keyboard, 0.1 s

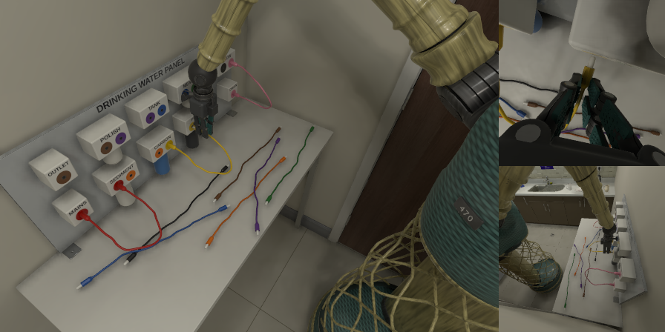R -135 701 838, -5 100 4, 54 -1 84, 13. Base. Camera 867, 3 72 69, 100 -4 0

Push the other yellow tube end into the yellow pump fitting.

> a4 f1 w3 x13
